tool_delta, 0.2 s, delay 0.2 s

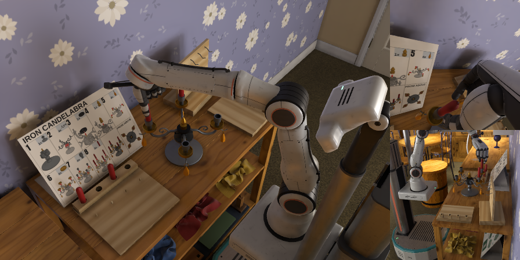R -166 884 969, 3 100 1, -9 -1 100, 21, tips 21 37 177, 22 96 178, 9 62 100, -14 57 90, -31 56 82. Base. Camera 1154, 1 72 69, 100 -1 0

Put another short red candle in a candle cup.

R502498461500500499499t500500500i500499500m500500504r500500504l501500503
